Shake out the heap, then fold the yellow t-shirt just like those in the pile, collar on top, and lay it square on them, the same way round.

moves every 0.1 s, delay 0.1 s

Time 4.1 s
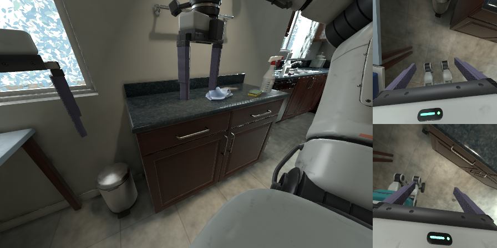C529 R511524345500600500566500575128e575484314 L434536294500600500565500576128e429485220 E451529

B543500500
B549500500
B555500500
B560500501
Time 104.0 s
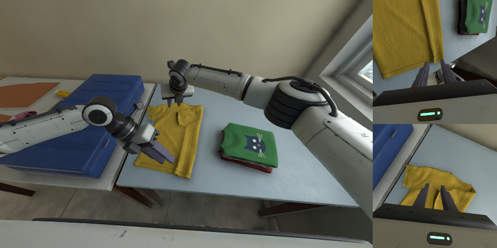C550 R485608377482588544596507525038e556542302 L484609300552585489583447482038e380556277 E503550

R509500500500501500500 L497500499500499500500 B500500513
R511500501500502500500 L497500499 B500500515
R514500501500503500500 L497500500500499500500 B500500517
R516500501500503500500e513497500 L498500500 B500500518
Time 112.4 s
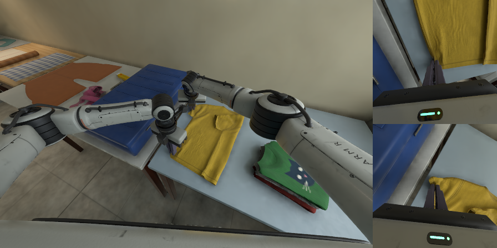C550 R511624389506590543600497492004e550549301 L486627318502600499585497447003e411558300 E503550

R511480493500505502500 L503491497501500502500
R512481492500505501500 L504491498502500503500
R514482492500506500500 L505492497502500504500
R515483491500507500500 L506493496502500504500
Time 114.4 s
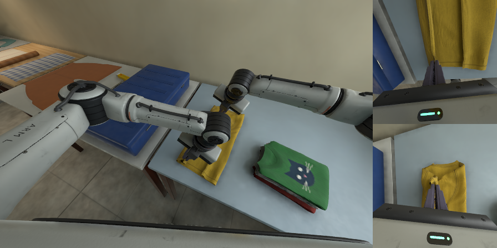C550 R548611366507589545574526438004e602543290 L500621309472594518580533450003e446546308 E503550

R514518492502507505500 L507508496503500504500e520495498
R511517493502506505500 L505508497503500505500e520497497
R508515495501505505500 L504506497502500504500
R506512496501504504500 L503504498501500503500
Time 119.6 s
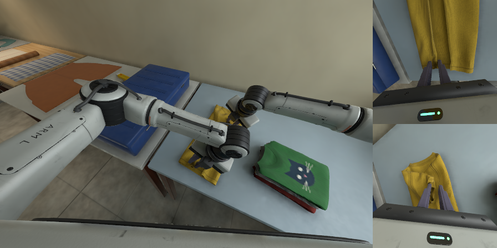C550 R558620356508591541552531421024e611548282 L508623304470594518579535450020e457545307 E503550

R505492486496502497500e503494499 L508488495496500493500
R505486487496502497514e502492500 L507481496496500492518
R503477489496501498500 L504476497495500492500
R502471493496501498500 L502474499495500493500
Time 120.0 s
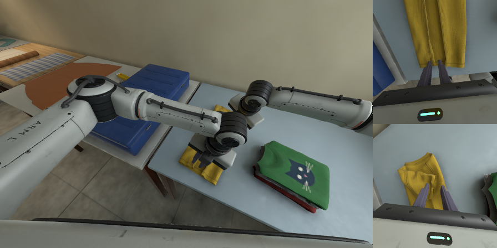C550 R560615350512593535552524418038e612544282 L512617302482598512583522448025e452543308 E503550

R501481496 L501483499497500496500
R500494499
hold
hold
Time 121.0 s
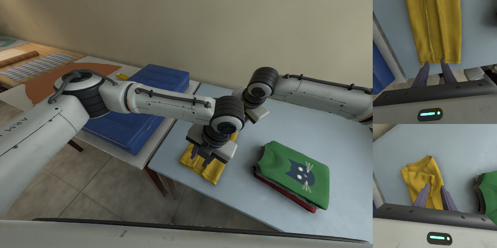C550 R560608349513594532551522417038e612541283 L512611302487599508583516447038e447541309 E503550

R497500501 L498500501 B500500493
R496500502500499500500 L498500501500499500500 B500500491
R494500503500498500500 L496500500500499500500 B500500489
R492500503500498500500 L495500500500498500500 B500500487
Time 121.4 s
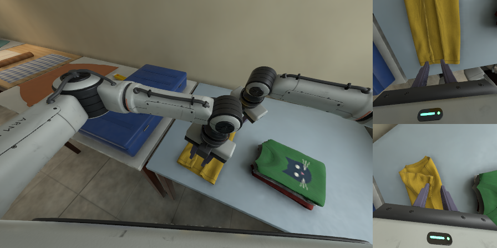C550 R559608349513594532552521417038e611541284 L511611302486599508584516449038e446541309 E503550

R490500504500498500500 L494500501500498500500 B500500486
R488500505500498500500 L492500501500498500500 B500500484
R486500505500497500500 L491500501500497500500 B500500482
R486500505500497500500 L491500501500496500500 B500500481
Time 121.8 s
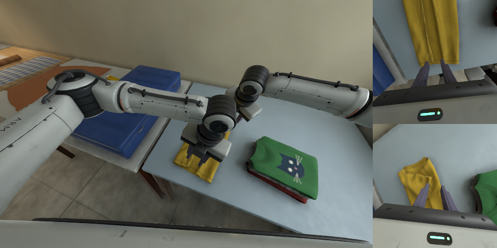C550 R554608351512594533555521419038e607541287 L508611302486599508586516451038e443541309 E503550

R484500506500496500500 L490500501500496500500 B500500480
R483500507500496500500 L489500500500497500500 B500500479
R482500507500496500500 L488500500500496500500 B500500478
R480500506501496500500e487499508 L488500500500496500500 B500500477
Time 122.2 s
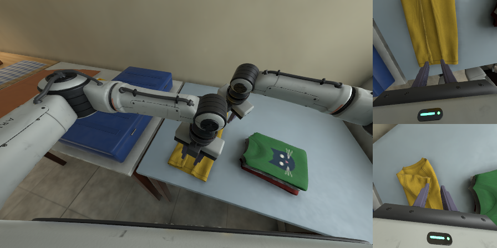C550 R547608354510594533559521422038e602542290 L503611303486599507589516456038e438541309 E503550

R479500506501496500500e485497509 L487500501500496500500 B500500476
R479500506500496500500 L487500500500496500500 B500500477
R478500506500495501500 L486501500500496500500 B500500477
R477500506500495501500 L486500499500495500500 B500500477
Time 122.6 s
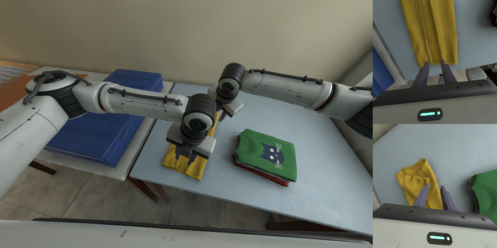C550 R537608357508594534564521426038e596542294 L497611303486599506591516462038e432541308 E503550

R478500505500496500500 L487500499499495500500 B500500478
R478500505500496500500 L487500499499496500500 B500500479
R478500504500495500500 L487500499500496501500e489495499 B500500480
R479500503500496500500 L487500499500496501500e489497498 B500500480
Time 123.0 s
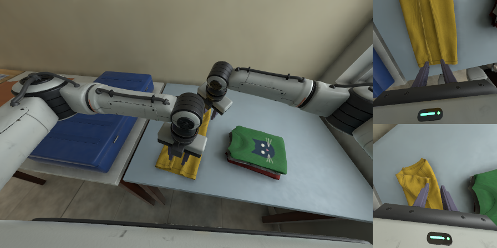C550 R528608359505594534569521431038e588542297 L491611302486599505594515469038e426542307 E503550

R481499503500496500500 L488500498500496500500e488501497 B500500482
R481500503501496500500 L489500498500496500500e489499498 B500500484
R482501502500496500500 L489500499500496500500 B500500485
R484499503500497500500 L490499499500497500500 B500500487
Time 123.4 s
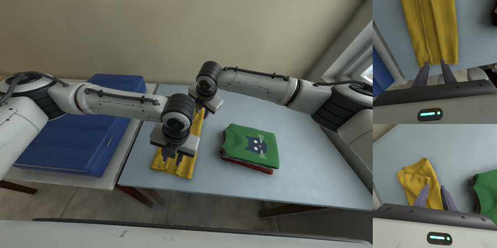C550 R519608360503594535573521436038e582542300 L486611302485599504595516474038e422541307 E503550

R485499502500497500500e488497503 L492500498500497500500 B500500489
R487500501500497500500e491497502 L493500498500497500500 B500500491
R489500501e492497502 L493500499 B500500493
R491500501500499500500e494499501 L494501499500498501500 B500500496
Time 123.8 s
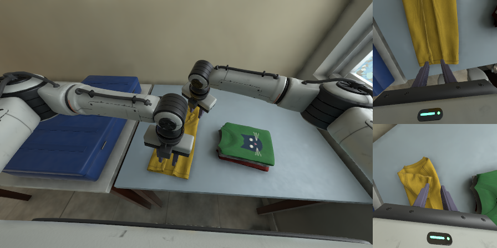C550 R513608361502594535576521439038e577542301 L482611301485599504597515479038e418541306 E503550

R492500501500498500500 L496500499
R495500500 L497500499500499500500
R496500500
L499500500
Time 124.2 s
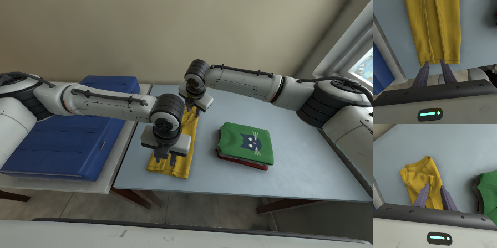C550 R510608361501594535577521440038e574542301 L481611301485599503597516481038e417541306 E503550

hold
hold
hold
R501500497499496500500 L497500501500503500500
R502499494498492500500 L493499502499506499500
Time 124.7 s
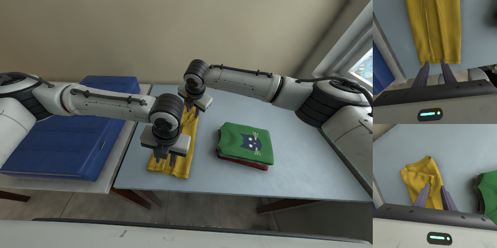C550 R509608361501594534578521441038e574542301 L480611301485599503597516480038e416541306 E503550

R503499490498488499500 L489499503499508498500
R503499487497485499500 L487499504499511498500
R502499485496484499500 L486499504499512498500
R502500485496484499500 L486499504498512498500
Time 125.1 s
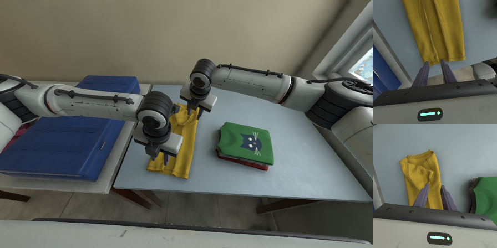C550 R511607357495595531588518456038e579542300 L475610302488599504593513466038e410540303 E503550

R502500484496483499500 L487499503498512498500
R502500484496483500500 L488499503499512498500
R501500484496484500500 L488499503499512498500
R500500483496484499500e507497498 L489499502498512498500
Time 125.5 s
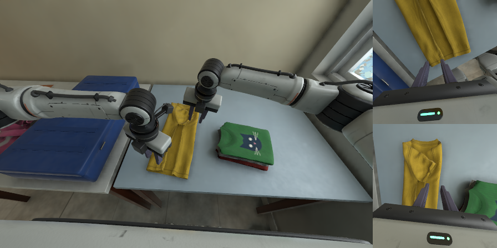C550 R511607350489597523597516480038e584542298 L470610304492600503586509449038e401540299 E503550

R501500482496484499500 L490500502498512497500
R500500482496484499500 L491500501499512497500
R500500482496483499500 L493500500499512498500
R500500482496483499500 L494500501499512498500
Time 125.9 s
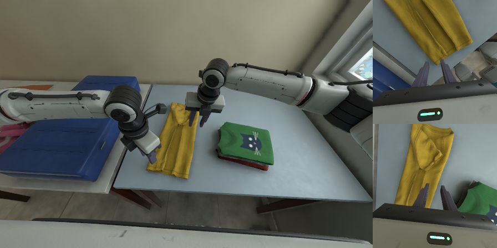C550 R511607342486598514599514504038e587541297 L465610304497600502575504434038e394539294 E503550

R500500482496484499500 L496500501498511498500
R499501481497484499500 L497500500498512498500
R499501481498484499500 L499501500500512498500
R499501481500484499500 L500501500501512498500
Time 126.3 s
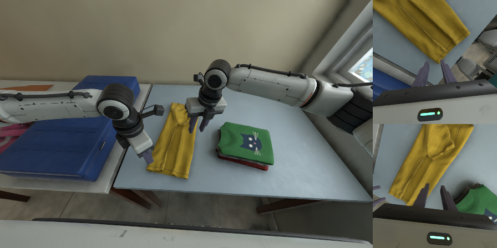C550 R511607333484599506595514528038e589542297 L464610305500600500561500421038e390539291 E503550

R498501481502483498500 L500500500501513498500
R498502481502483498500e502496500 L500500500501513498500e497498496
R497502481502484498500 L501502499501513498500
R496503481503484499500 L501502499502513498500
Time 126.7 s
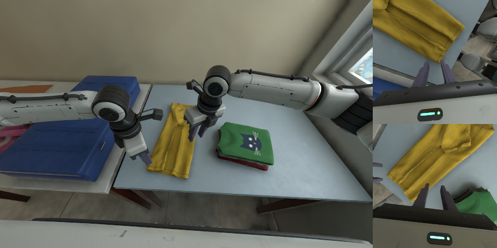C550 R510608325485599505585510552038e590542296 L464610305503600502544500410038e388540289 E503550

R494504480503483499500 L500503498502513499500
R494504480502483498500 L500503498501513498500
R493504479502484498500 L501503498501513498500
R492505479503484499500 L501503498501513498500
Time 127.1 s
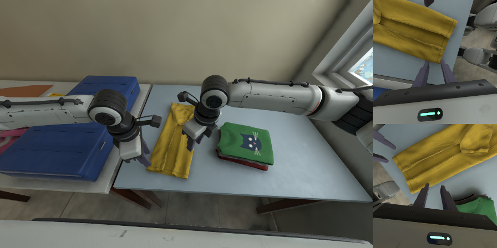C550 R507610316486599505569505572038e590542296 L464612304507600503525501403038e386540288 E503550

R492506478503483499500 L501504497501513498500
R492506478502483499500 L500504496501513498500
R491506478502484498500 L500504496502513498500
R490506477503484498500 L501504497502513498500
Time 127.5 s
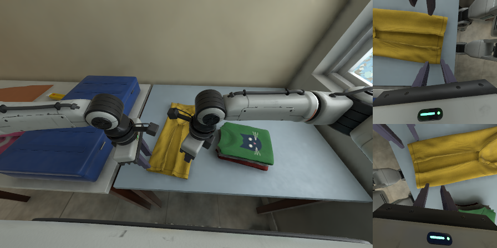C550 R504612306487599506548501588038e588543297 L464613302510599503505502400038e384541286 E503550

R490507477503483499500 L500505496501513498500
R490507477502484499500e488499504 L500505495501512498500e496498495
R491505482502487499500 L501504496501510498500
R493503487502491499500 L500502498501507499500
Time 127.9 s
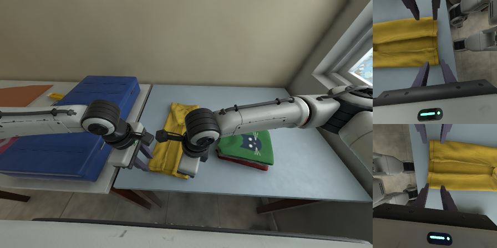C550 R499615296487599508525496597038e583543299 L464615300514599503486505401038e382541283 E503550

R497502493
R499501498500499500500 L500500500500501500500
hold
hold
R500504500 L500505500
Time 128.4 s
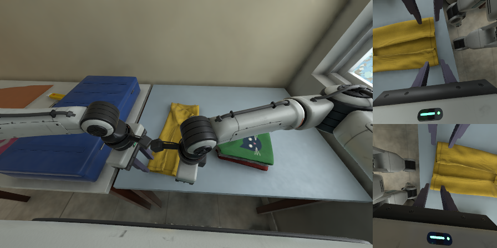C550 R498616294487599508519494598038e580543299 L464616300515599502481505402038e381541283 E503550

R500510499 L500510500
R500514499 L501514500
R499516500 L501517500
R499515500 L500516500
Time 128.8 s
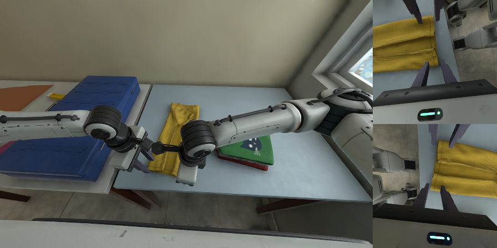C550 R498620293487599508519494598038e580546299 L465620300515599502481505402038e382543283 E503550

R499513499 L500512500
R500510499 L500509499
R500507500 L500507500
R500505500 L500505500
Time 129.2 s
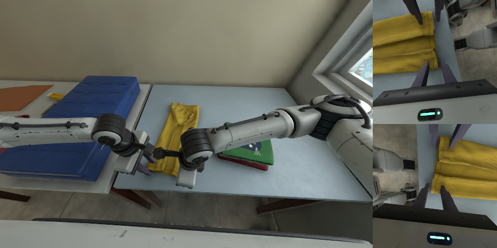C550 R497626293487599508519494598038e579549299 L465625300515599502481505402038e382546283 E503550

R500504500 L500504500
R500503500 L500503500
hold
hold
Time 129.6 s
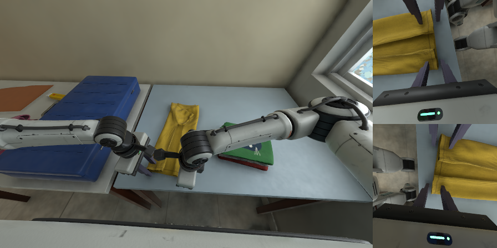C550 R497627293487599508519494598038e579550299 L465627300515599503481505402038e383547283 E503550

hold
R500502502499499500495 L500502501500500500495
R500502503499499500489 L501502503500500500489
R501502504 L501501503
R501502504500501500484 L501502504499500500484
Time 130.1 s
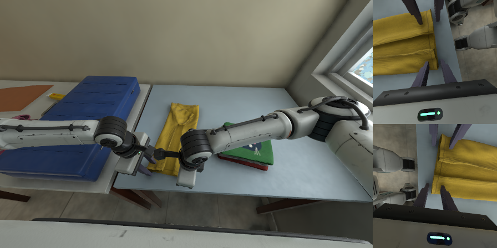C550 R497627294487599508519494598038e579550299 L465627301515599503481506402038e383547283 E503550

R501502504 L500502504
R501502502499500500493 L500502502499500500493
R501502503 L500502503
R501503503499500500494 L500502503500500500495
